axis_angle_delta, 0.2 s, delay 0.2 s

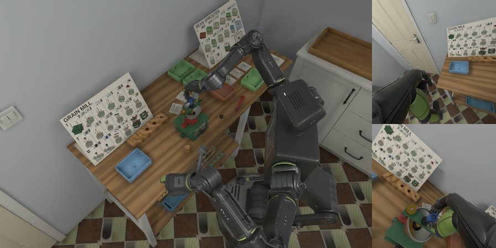R 485 -161 239, 2 -1 -100, 89 -46 2, 15, tips 15 32 124, 23 62 125, 6 63 125, -10 43 56, -22 42 51. L 445 315 319, 4 -26 -96, -99 -17 1, 23, tips 16 -21 107, 17 -73 107, 7 -43 74, -10 -40 66, -21 -39 60. Base. Camera 313 724 1287, 13 -57 -81, -98 -21 -1

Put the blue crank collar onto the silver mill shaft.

right position: 0.0 0.0 -0.8; gripper: 0.1; thumb: 0.1 1.8 -0.6; index: -0.2 -1.0 -0.3; middle: -0.1 -0.8 -0.3; ring: 0.0 0.0 0.0; little: 0.0 0.0 0.0
left position: 0.0 0.0 0.0; gripper: 2.3; thumb: 0.0 0.1 0.0; index: 0.0 0.0 0.0; middle: 0.0 0.0 0.0; ring: 0.0 0.0 0.0; little: 0.0 0.0 0.0
base: 0.0 0.0 0.0
